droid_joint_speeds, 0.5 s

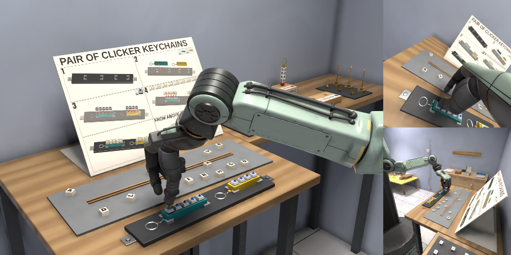R joints -46 5 98 -26 -75 45, 496 327 58, 2 3 -100, 100 2 2, 10, tips 20 36 149, 21 77 150, 8 53 90, -13 48 80. Torso joints 727. Base. Camera -148 647 486, 80 -47 -38, -51 -86 0

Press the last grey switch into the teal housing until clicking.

[0.00, 0.00, -0.09, -0.01, 0.08, 0.04, 0.91, 0.000, 0.000, 0.000, 0.000, 0.000, 0.000, 0.000, 0.000, 0.000, 0.000, 0.000, 0.000, -0.001, 0.000, 0.000, 0.000]
